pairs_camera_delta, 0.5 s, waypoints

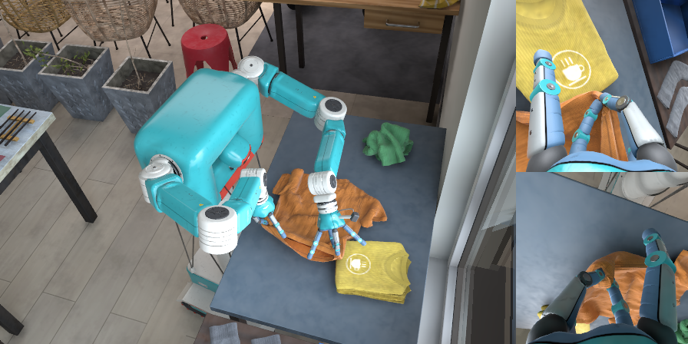R 26 161 1573, 19 65 74, 73 -59 34, 0, tips 0 0 123, 75 0 122, 0 11 128, -83 0 119. L 239 238 1469, 22 97 13, 7 11 -99, 0, tips 0 5 124, 85 0 118, 0 -8 123, -85 0 118. Base. Camera 1369, -12 -66 -74

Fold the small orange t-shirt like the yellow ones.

R: position x=-17 y=+57 z=+3 rotation rx=-0.4 ry=-2.0 rz=+1.7 thumb thumb_x=+0 thumb_y=+31 thumb_z=-30 index index_x=+0 index_y=+0 index_z=+0 middle middle_x=+0 middle_y=-51 middle_z=-53 ring ring_x=-1 ring_y=+0 ring_z=+0 | L: position x=-21 y=+47 z=-6 rotation rx=-3.3 ry=+0.5 rz=+0.8 thumb thumb_x=+0 thumb_y=-32 thumb_z=-29 index index_x=+1 index_y=+0 index_z=+0 middle middle_x=+0 middle_y=+41 middle_z=-43 ring ring_x=+0 ring_y=+0 ring_z=-1
